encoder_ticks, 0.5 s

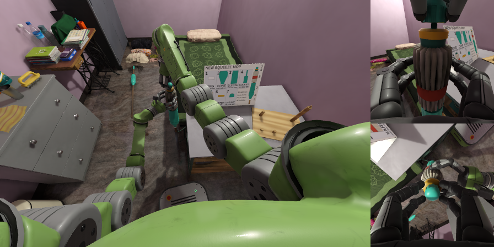R joints -13 59 13 41 121 147 1, 677 -61 1081, 0 0 -100, -67 74 0, 28, tips 18 -22 147, 18 22 147, -18 22 146, -18 -22 146. L joints -8 12 12 65 -109 49 170, 676 -55 983, 64 -77 -9, -77 -64 0, 65, tips 19 40 146, 18 -41 146, -18 -40 146, -18 41 146. Torso joints 768. Base. Camera 97 -15 1599, 50 -12 -86, -23 -97 0
1902,2722,2191,2511,3423,3720,2063,28,18,-22,147,18,22,147,-18,22,146,-18,-22,146,1957,2181,2188,2783,807,2609,3987,65,19,40,146,18,-41,146,-18,-40,146,-18,41,146,768,0,0,2048

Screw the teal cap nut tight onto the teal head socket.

1902,2695,2280,2418,3475,3653,1341,28,18,-23,147,18,22,147,-18,22,146,-18,-23,146,1958,2190,2170,2769,818,2606,3967,50,18,0,132,18,16,121,-18,16,122,-18,-16,121,770,0,0,2048
